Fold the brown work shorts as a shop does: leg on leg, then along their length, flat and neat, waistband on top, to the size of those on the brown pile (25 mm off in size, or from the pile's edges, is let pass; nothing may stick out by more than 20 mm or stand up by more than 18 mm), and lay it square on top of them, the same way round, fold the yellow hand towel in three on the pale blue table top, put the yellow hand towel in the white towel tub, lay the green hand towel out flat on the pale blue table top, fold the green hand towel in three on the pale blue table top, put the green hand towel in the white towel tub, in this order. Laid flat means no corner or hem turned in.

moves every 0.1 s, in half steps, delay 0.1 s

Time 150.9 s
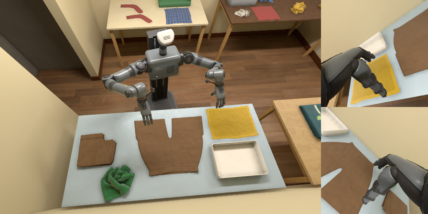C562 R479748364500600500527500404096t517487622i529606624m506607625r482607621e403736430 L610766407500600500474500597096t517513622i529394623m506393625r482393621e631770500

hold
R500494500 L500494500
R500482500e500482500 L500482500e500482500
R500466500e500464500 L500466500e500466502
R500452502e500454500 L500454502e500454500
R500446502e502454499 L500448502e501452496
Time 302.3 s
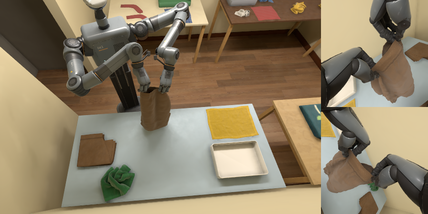C562 R468687378478598496547507412000t517545621i524554624m506554623r487550621e382666373 L494699382478597496512507599001t515465624i524449625m506446627r487452621e537647490

B500500417
B500500418
B500500420
B500500423
B500500427
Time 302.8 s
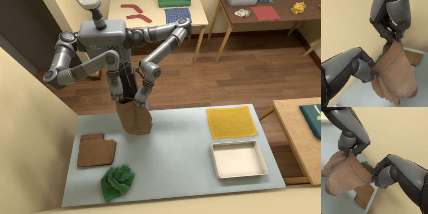C562 R434687365478598502518507402000t517545621i524554624m506553623r487550621e350666386 L460699361478597503542507591001t515465624i524449625m506446626r487452621e534647451

B500500430
B500500435
B500500440
L501498502 B500500446
B500500451
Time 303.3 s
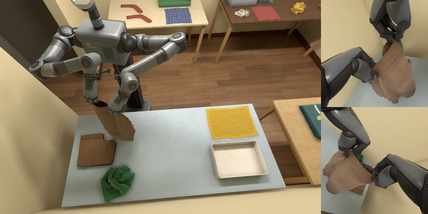C562 R404687362479598508494507400000t517546621i524554624m506553623r487550621e329666403 L428699353479597508563507577001t515465624i524449625m506446626r487452621e523646422

B500500457
B500500463
R504498501 B500500470
L504498501 B500500476
B500500483
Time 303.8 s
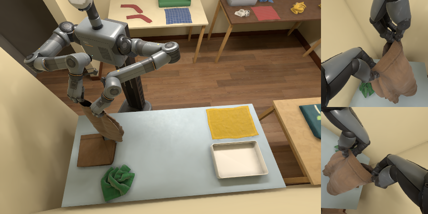C562 R387687364481598511479507402000t517546620i524555624m506553623r487550621e319666414 L409699351481597511573507567001t515465624i524449625m506446626r487452621e514646408

L504500501 B500500490
hold
R502500500
hold
hold
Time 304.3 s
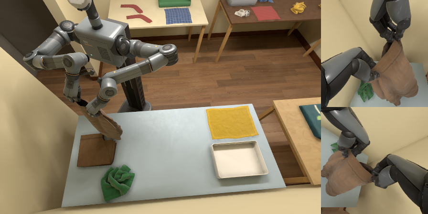C562 R384687365481598511477507403000t517546620i524555624m506553623r487550621e318666416 L406699351481597512575507566001t515465624i524449625m506446626r487452621e512646406

hold
L500498502
hold
hold
hold
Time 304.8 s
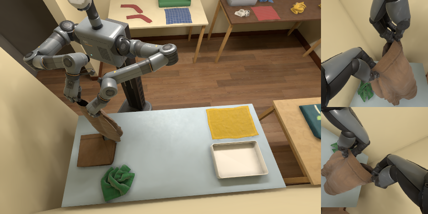C562 R384687365481598511477507403000t517546620i524555624m506553623r487550621e318666416 L406699351481597512575507566001t515465624i524449625m506446626r487452621e513646406

R498500501500498500500e496494501 L498500501500498500500
R493500503500496500500e487486505 L495500505500496500500
R487500503500494500500e477484509 L489500510500494500500
R483500504500490500500e472486514 L483500512500492500500
R476502505500486498500e462482522 L477502517500488498500
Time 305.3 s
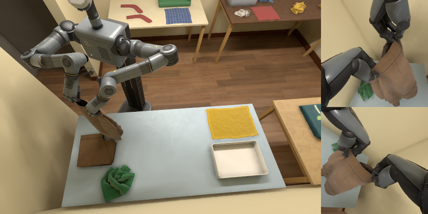C562 R382687365480597510482507402000t517546620i524554624m506553623r487550621e314663418 L404699353480597511572507569001t515465624i524449625m506446626r487452621e512647406

R470502505500484498500e457476527 L472504522500486498500e495532478
R474500504498488500500e463478526 L470506522499488498500e495568468
R481500504498490500500e475486519 L480504516500490500500e499604471
R485502503500490500500e477488517 L485500511500492500500e485646466
R487502501502490499500e479488518 L490500508500490500500e456686467
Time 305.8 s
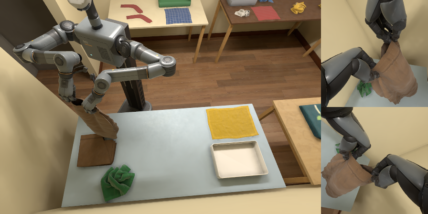C562 R375688366480598507493506400000t517546620i524554624m506553623r487550621e305658425 L398700357481598508564506576001t515465624i524449625m506446626r487452621e510670398

R485500501500492498500e479492518 L490500506498490500500e425702478
R481500504500492500500 L488502507500490500500e395694494
R478502505500490500500 L483502512500490498500e382656503
R478502505500488498500 L479502518501490496500e383612510
R474500506500486498500 L472502522499488496500e389582511
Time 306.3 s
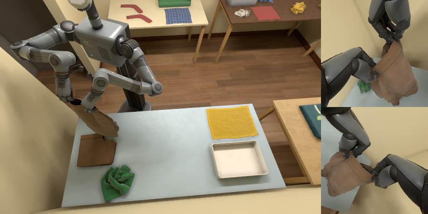C562 R371688366480598506503507400000t517546620i524554624m506554623r487550621e300658429 L395701359479598506555506583001t515465624i524449625m506446626r487452621e484715397

R470502505498482500500 L467502525499484498500e404556508
R468504507498480500500 L467500527499482498500e428528500
R466502506500480498500e470520534 L467500525499482498500e453506489
R466502506500482498500e474524533 L468500523499482498500e467496484
R466504504500482500500 L468502523499482498500
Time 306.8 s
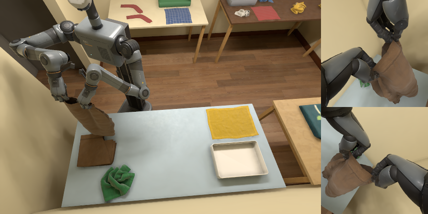C562 R362689368480598502521506402000t516546620i524554624m506554623r487550621e291662439 L387701365480598502540506592001t515465624i524449625m506446626r487452621e467723397

R468504505500480500500 L470502522499482498500
R468502505500482498500 L472502522500482498500
R472502504500484498500 L475500519500484500500e483482476
R478502505500488500500 L480500516500488500500e504468466
R487500503500492500500 L489502510500492500500e511468470
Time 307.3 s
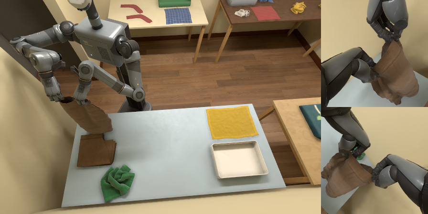C562 R353690369481598499536506407000t516546620i524554624m506554623r487550621e286664447 L380702370481598499525506597001t514465624i524449625m506446627r487452621e462718391

R494500501500494500500 L495500505500496500500e509476479
L500500502500498500500e504486491
hold
hold
hold
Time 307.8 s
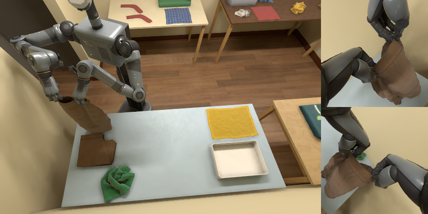C562 R353691369481598498538506408000t516546620i524554624m506554623r487550621e285664449 L379702371481598498522506597001t514465624i524449625m506446627r487452621e463715388

hold
hold
hold
hold
hold
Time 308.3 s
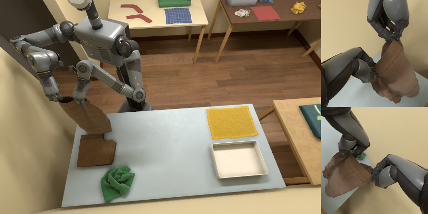C562 R353691369481598498538506408000t516546620i524554624m506554623r487550621e285664449 L379702371481598498523506597001t514465624i524449625m506446627r487452621e463715388

L500496502
hold
L500498502
hold
hold
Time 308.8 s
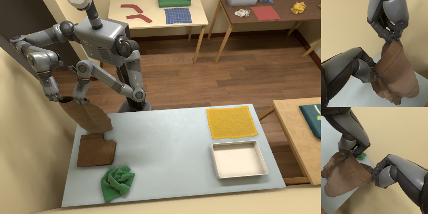C562 R353691369481598498538506408000t516546620i524554624m506554623r487550621e285664449 L379702371481598498523506597001t514465624i524449625m506446627r487452621e463715388

hold
hold
hold
hold
hold
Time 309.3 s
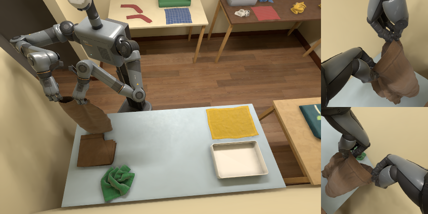C562 R353691369481598498538506408000t516546620i524554624m506554623r487550621e285664449 L379702371481598498523506597001t514465624i524449625m506446627r487452621e463715388

hold
hold
hold
hold
hold
hold
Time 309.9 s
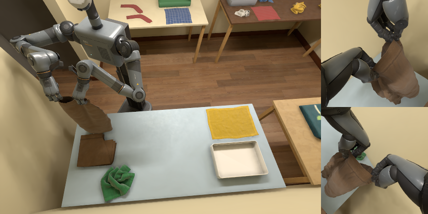C562 R353691369481598498538506408000t516546620i524554624m506554623r487550621e285664449 L379702371481598498523506597001t514465624i524449625m506446627r487452621e463715388

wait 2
R500504500 L500504500
R500510498 L500510498
R501522494 L501520496
R502530490 L502530492e524504510
R501540486 L503540486e532506512
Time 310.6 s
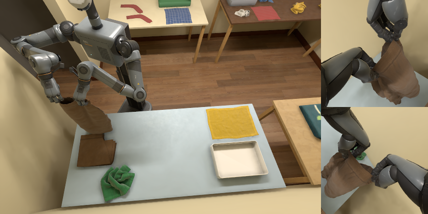C562 R353695367481598498538506408000t516546620i524554624m506554623r487550621e285667448 L379706370481598498523506597001t514465624i524449625m506446627r487452621e466716390

R502544482 L505544481e531508515
R503542478 L503542478e527508517
R500538473 L502538474502500500500e524504514
R499536469500500498500 L503536470
R498536465 L502534466500500498500
